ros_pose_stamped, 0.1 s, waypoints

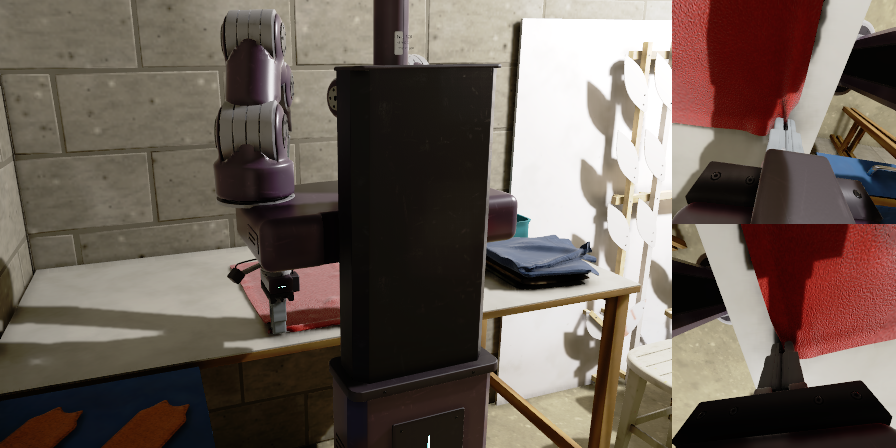R 223 -135 818, 0 1 -100, 100 -2 0, 5. L 224 122 818, 0 0 -100, -100 2 0, 4. Base. Camera -844 377 1342, 91 -33 -27, -35 -94 -2
right_pose: {position: {x: 0.2227, y: -0.1346, z: 0.8175}, orientation: {x: -0.713, y: -0.701, z: -0.003, w: 0.001}}
right_gripper: {position: 0.0052}
left_pose: {position: {x: 0.2239, y: 0.1222, z: 0.8183}, orientation: {x: -0.701, y: 0.713, z: 0.002, w: 0.001}}
left_gripper: {position: 0.0039}
base: {forward: 0.0000, left: 0.0000, turn_left: 0.000}

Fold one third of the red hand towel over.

right_pose: {position: {x: 0.2279, y: -0.1346, z: 0.8255}, orientation: {x: -0.712, y: -0.703, z: -0.004, w: 0.000}}
right_gripper: {position: 0.0042}
left_pose: {position: {x: 0.2264, y: 0.1227, z: 0.8254}, orientation: {x: -0.705, y: 0.709, z: 0.004, w: -0.001}}
left_gripper: {position: 0.0000}
